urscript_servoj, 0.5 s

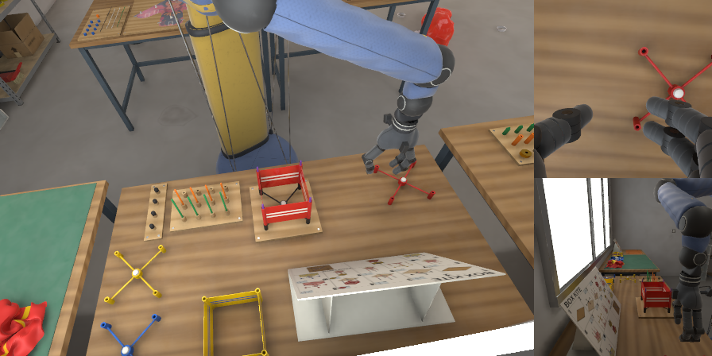R joints 82 6 -114 73 -65 -1 94, 795 84 132, -1 -1 -100, 42 91 -2, 59, tips 0 -46 177, 15 35 179, -15 35 178. Torso joints 886. Base. Camera 1109 -499 869, -53 27 -80, 53 85 -7
servoj([1.4314, 0.0990, -1.9845, 1.2767, -1.1376, -0.0095, 1.6398])
rq_move(157)
set_thumb([0.000, -0.046, 0.177])
set_index([0.015, 0.035, 0.179])
set_middle([-0.015, 0.035, 0.178])
set_torso([0.886])
set_base([0.000, 0.000, 0.0000])

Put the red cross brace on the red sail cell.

servoj([1.3565, -0.1163, -2.0228, 0.9372, -1.1034, 0.0564, 1.5466])
rq_move(186)
set_thumb([0.000, -0.034, 0.176])
set_index([0.015, 0.030, 0.178])
set_middle([-0.015, 0.031, 0.178])
set_torso([0.888])
set_base([0.000, 0.000, -0.0001])
